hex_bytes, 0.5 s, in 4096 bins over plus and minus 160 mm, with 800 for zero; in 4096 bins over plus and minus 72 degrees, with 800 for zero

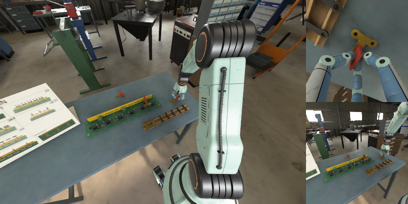R 192 610 522, 0 100 1, -55 -1 84, 3, tips 0 -12 146, 6 5 145, -6 5 145. Base. Head -28 52. Camera 643, 0 79 62, 100 0 0

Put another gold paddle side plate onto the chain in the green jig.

801805613800800800FFF80080D7FC8047F07FC7F27F4809800800800800800
